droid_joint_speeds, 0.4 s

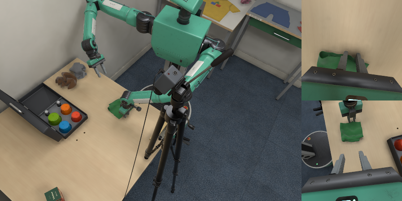R joints 85 95 -99 124 -70 54 -57, 422 -377 212, 19 54 -82, 96 -27 4, 40. L joints 85 -8 -122 76 -86 58 -16, 518 -133 13, -1 0 -100, 99 -17 -1, 23. Torso joints 621. Base. Camera 1292 260 1418, -56 -17 -81, -43 90 11

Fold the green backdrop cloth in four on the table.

[0.00, 0.00, 0.00, 0.00, 0.00, 0.00, 0.00, 0.63, -0.01, 0.00, 0.00, -0.01, 0.01, 0.00, -0.02, 0.88, 0.000, 0.000, 0.000, 0.000]
